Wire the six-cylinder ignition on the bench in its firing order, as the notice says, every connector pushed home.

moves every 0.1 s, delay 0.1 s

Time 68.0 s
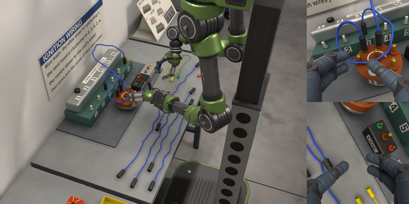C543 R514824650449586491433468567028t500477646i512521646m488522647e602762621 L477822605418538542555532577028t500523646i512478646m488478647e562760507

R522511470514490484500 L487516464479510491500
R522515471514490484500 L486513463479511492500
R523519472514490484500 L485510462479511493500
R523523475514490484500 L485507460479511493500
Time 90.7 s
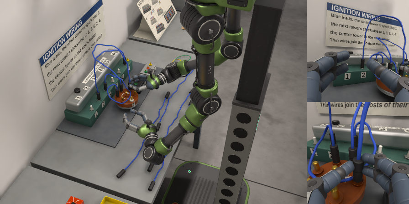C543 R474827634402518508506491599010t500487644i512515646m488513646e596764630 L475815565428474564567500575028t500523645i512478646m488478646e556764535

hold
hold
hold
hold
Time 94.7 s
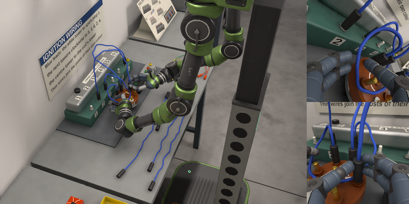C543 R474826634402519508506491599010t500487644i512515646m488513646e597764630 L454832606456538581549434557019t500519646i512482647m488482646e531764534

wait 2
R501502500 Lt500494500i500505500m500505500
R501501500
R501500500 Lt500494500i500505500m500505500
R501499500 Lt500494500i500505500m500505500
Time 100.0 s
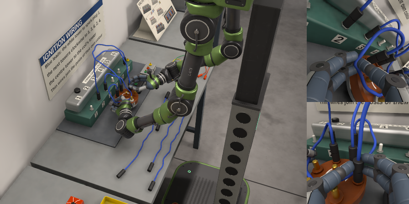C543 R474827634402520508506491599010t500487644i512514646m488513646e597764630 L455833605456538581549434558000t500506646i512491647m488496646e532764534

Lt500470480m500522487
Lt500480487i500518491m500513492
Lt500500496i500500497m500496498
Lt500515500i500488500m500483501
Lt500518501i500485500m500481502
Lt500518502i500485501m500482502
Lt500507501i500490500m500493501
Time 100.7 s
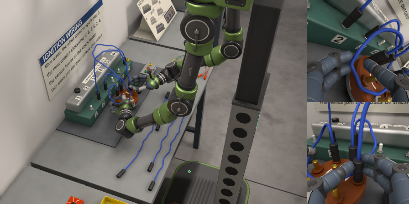C543 R474827634402520508506491599010t500487644i512514646m488513646e597764630 L455833605456538581549434558022t500520645i512481646m488481647e532764534

Lt500501500i500494500m500499500
hold
Li500502500
L501499499i500504500
L503497495i500505500
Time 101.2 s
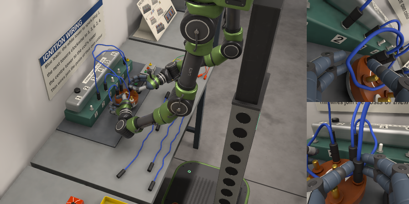C543 R474827634402520508506491599010t500487644i512514646m488513646e597764630 L455833605456538581549434558031t500524646i512473647m488477647e532764534

L506494489i500503500
R501499500 L510489483
L514485478
L515479473
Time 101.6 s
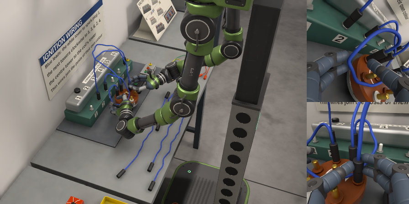C543 R474827634402520508506491599010t500487644i512514646m488513646e597764630 L456831603456538581549435557029t500524646i512478647m488478647e535764533

L517475472
L515475475
L512480481
L507487488
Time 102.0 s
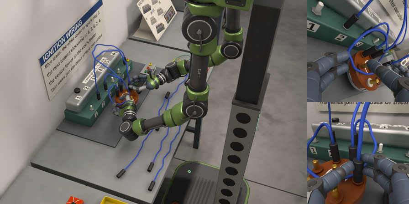C543 R474827634402520508506491599010t500487644i512514646m488513646e597764630 L461824594456538581549434558029t500524646i512478647m488478647e547765530

hold
hold
hold
hold
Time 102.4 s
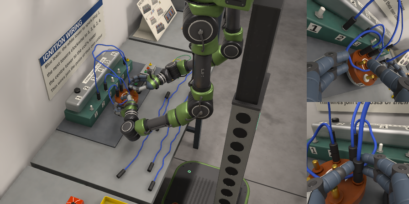C543 R474827634402520508506491599010t500487644i512514646m488513646e597764630 L462821591456538581549434558029t500524646i512478647m488478647e551764530

Rt500515493i500488496m500487495 L504500500498502501500
Rt500501500i500499500m500499500 L507500501496504502500
R500499499t500499500i500501500m500501500 L512501502492508503500
Rt500498500i500503500m500502500 L516502503488511504500
R500500499t500497499i500503499m500503499 L519503502485514505500
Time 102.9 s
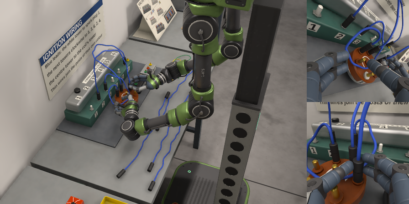C543 R474827634402520508506491599013t500485645i512516647m488515647e597764630 L464821592458540581552438558029t500524646i512478647m488478647e551764530

Rt500494500i500505500m500507500 L521504501483515505500
Rt500493501i500505500m500507500 L521505500482515505500
R502499499t500495501m500504500 L521505499481515505500
R504494499 L520505499481516504500
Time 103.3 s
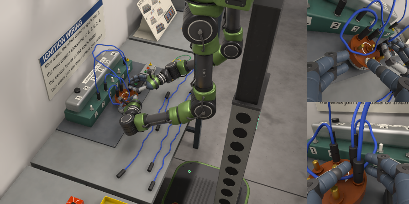C543 R473827633402520508506491599024t500480644i512520646m488521647e597764630 L470823592468553579564451559029t500524646i512478647m488478647e554764530

R506488499 L521504498481516504500
R509483499 L520504498482516504500
R511480499 L521504498482516504500
R518479499 L521503498482516504500
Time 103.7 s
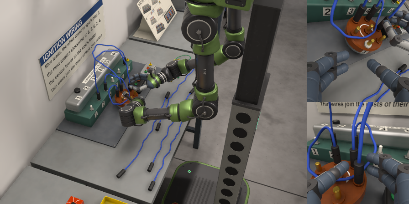C543 R475825633402520508506491599028t500477645i512522646m488522646e600763630 L477825592478567571577467555029t500524646i512478647m488478647e556764529

R527480498 L521502499482516504500
R538483498 L521502498482516505500
R544487497 L521502498482516505500
R542493499502498498500 L522502497482516505500
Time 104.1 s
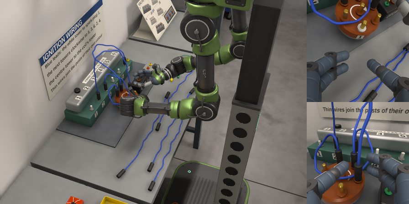C543 R482818633402520508506491599028t500477645i512522646m488522646e609761627 L484826591486580559587481546029t500524646i512478647m488478647e556764527

R533498503504497496500 L522502497482516505500
R513507511507495492500 L521502497482516505500
R495515520510493488500 L520503497482516505500
R485521529512493484500 L520505496482516505500
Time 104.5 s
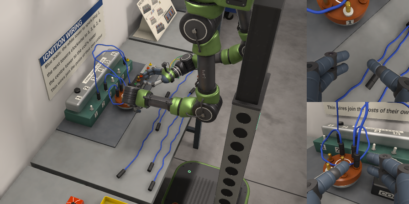C543 R493817633403524505502487599028t500477645i512522646m488522646e617758620 L491827590491589544595494532029t500524646i512478647m488478647e557764525

R486523536513493482500 L520507496481516504500
R493523541513493480500 L519509496481516505500
R502520543512493480500 L519510495481516505500
R512517545512493480500 L519512495482516505500
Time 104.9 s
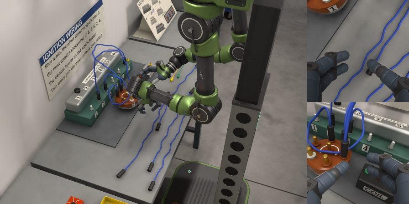C543 R489825643408540502491474596028t500477645i512522646m488522646e606761620 L497830588492596526599504515029t500524646i512478647m488478647e555764523

R521513546512493480500 L519514495482515505500
R530509546512493480500 L518516495482515505500
R537504546512492480500 L518517495482515505500
R544500546512492481500 L516518496483515505500
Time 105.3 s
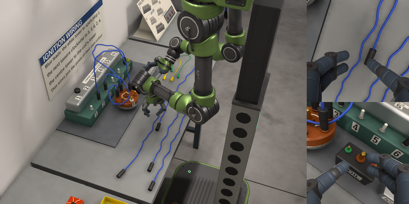C543 R495830658419559501476466591028t500477645i512522646m488522646e598763622 L503834586489599507599511496029t500524646i512478647m488478647e552764522

R548496545513492482500 L515517497484515505500
R552493543513492482500 L513514498487512504500
R554490541514493483500 L510510498490509504500
R555489540514493483500
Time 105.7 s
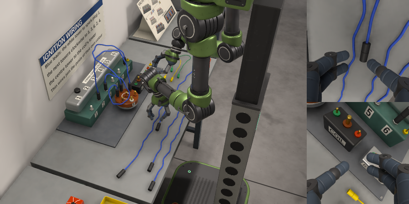C543 R509830673433574503461460583028t500477645i512522646m488522646e594763621 L508840585483598491596514477029t500524646i512478647m488478647e548764524

R556489539514494482500 L503503499497503501500
R556491538514494481500
R556493537514495481500
R556497536512495480500
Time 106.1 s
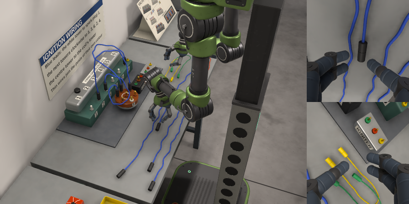C543 R528827686447584511447457573028t500477645i512522646m488522646e592763620 L509842584481597487595515472029t500524646i512478647m488478647e547765525

R554501535511496479500
R552507534508496478500 L501499499
R550513532506496477500
R547520529503495477500
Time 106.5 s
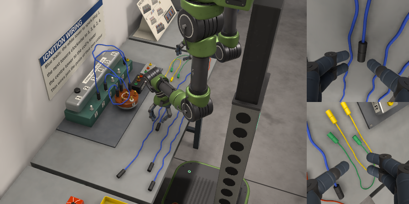C543 R546828699467592520434462565028t500477645i512522646m488522646e590764621 L509842585481597487595515472029t500524646i512478647m488478647e547765525

R544525527501495477500
R540528523498495477500
R535528520497495479500
R527523515497496483500
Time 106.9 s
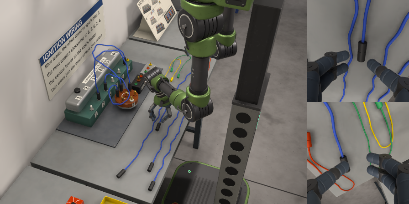C543 R561835708490597520424479561028t500477645i512522646m488522646e586765628 L509842584481597487595515472029t500524646i512478647m488478647e547765525

R520517511498496487500
R512509506
R506504502499499496500
hold
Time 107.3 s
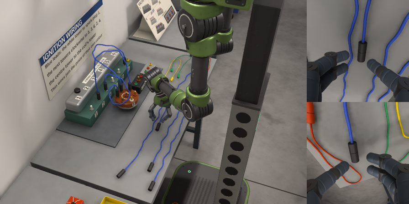C543 R569842712505598517419494558028t500477645i512522646m488522646e583765635 L509842585481597487595515472029t500524646i512478647m488478647e547765525

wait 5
R501499498
hold
hold
hold
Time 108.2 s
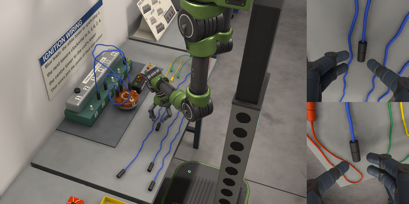C543 R569842712506598517419495558028t500477645i512522646m488522646e583765636 L509842585481597487595515472029t500524646i512478647m488478647e547765525

R498506495500499500500 L502506501500499498500
R497513491500497500500 L504513503499499495500
R496520489500496500500 L504521505498498493500
R496524490 L505525505498498492500
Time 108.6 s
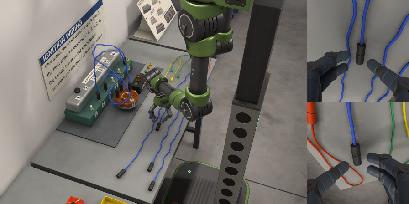C543 R569845711506598517418496557028t500477645i512522646m488522646e583765635 L510844585484598486595512472029t500524646i512478647m488478647e546765526

R497523493501498500500 L503525503499499494500
R499520496 L502521500
R500512498 L501514499
R501506499
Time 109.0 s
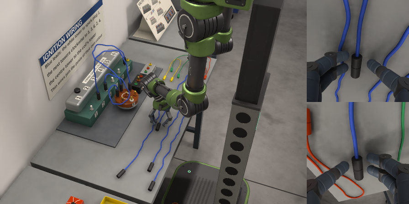C543 R568852709506598517417495555028t500477645i512522646m488522646e583765635 L511852586490598485596505473029t500524646i512478647m488478647e543765532

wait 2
Rt500499501
hold
Rt500503501i500496500m500495500 Lt500496500i500505500m500506500
Rt500504500
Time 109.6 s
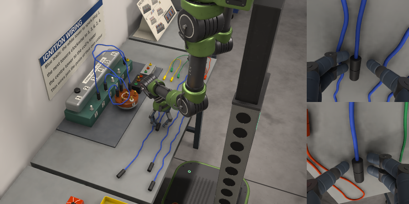C543 R568853709506598518417495555027t500478645i512522646m488522646e583765636 L511853586491598485596505473028t500523645i512478647m488478647e542765532

Rt500504500i500496500m500495500 Li500505500m500506500
Rt500505500i500496500m500495500 Lt500496500i500505500m500506499
Ri500496500m500495500 Lt500496500i500505500m500500499
Rt500504500i500496500m500495500 Lt500496500i500505500m500499500
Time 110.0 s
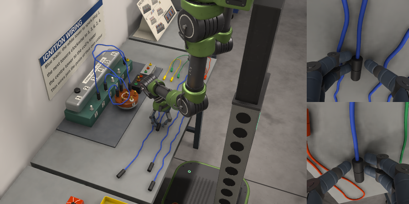C543 R568853709506598518417495555019t500481645i512518646m488516647e583765636 L511853586491598485596505474019t500519645i512482647m488484647e542765532

Rt500499500i500496500m500499500 Lt500496500i500505500
Rt500499500i500496500 Lt500501500i500501500
Rt500501500i500501500m500498499 Lt500490496i500509497m500509497
Rt500513495i500493497m500489496 Lt500479489i500518492m500518493
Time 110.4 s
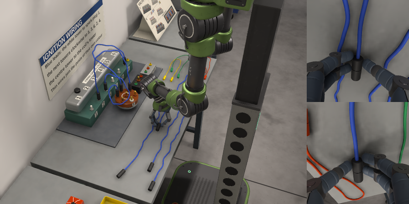C543 R568852709506598518417495555015t500482645i512515646m488514647e583765636 L510852586490598485596506474015t500516645i512484647m488483647e542765532

Rt500524489i500484493m500481492 Lt500472483i500524488m500523489
Rt500530483i500477489m500476488 Lt500474485
Rt500528484m500476488 Lt500476487i500524489m500523490
Rt500526486 Lm500523489
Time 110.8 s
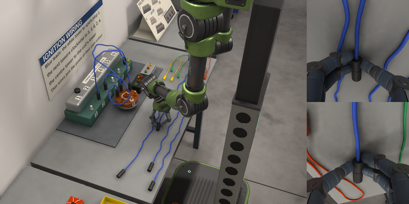C543 R568853709506598518417495555010t500486644i512514646m488513646e583765636 L510853586490598485596505474010t500512643i512485646m488485646e542765532

R501496498m500475488 L501496499
R500489498 L502489500
R497479496500500502500t500523488i500479491m500477489 L500480501502499501500t500479489i500523489m500521490
R491469494500501506500t500518492i500484493m500481492 L499473501506497502500t500484493i500518492m500517493
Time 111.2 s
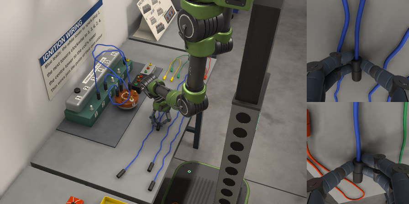C543 R568852709506598517417495555010t500487643i512514646m488513646e583765635 L511852586491598485596505473010t500512643i512485646m488485646e543765532

R485464491501502511500t500517492m500482492 L497470501511495503500t500485493m500516493
R479461489501502516500 L495471500516493504500
R474461488501503520500 L494472499520491505500t500484493i500518493
R471462487500502523500 L493473499521490506500
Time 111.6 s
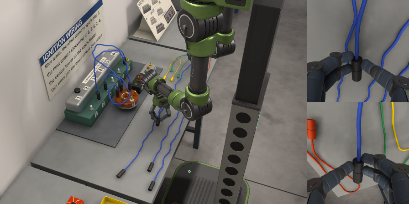C543 R563842707497598518419487556010t500486644i512514646m488513646e585765630 L510843587488599494597510479010t500513643i512485646m488485646e547765526

R469465486499502524500t500521490i500482492m500479490 L493474500522490506500
R467469485498502524500t500520491m500480491 L492474500522491507500
R467474483496502523500t500519491 L492475500522491507500
R466479482494502523500 L492476501522491507500
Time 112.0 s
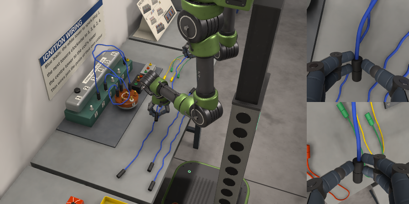C543 R553830703473594518426467559010t500486644i512514646m488513646e588764624 L507835588482597516598520493010t500513643i512486646m488485646e556763516

R467485482492502522500t500522489i500481491m500478489 L492478501522491507500
R467490482491503522500t500521490i500481492m500479490 L492481501521491507500
R469494481489503521500t500517492i500484493m500482491 L492483501521490508500
R470497480487503520500m500482492 L492485501521490508500
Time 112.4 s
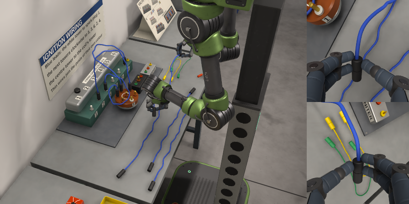C543 R541824697451586512437455563010t500486644i512514646m488513646e589764621 L504827589472589536596527508010t500513643i512486646m488485646e566760510

R472499479486503519500 L491487501522490508500
R473500479486504519500 L491489501522490507500
R475500479485504518500 L490490501521489507500
R476498478484504518500 L490492500521489507500
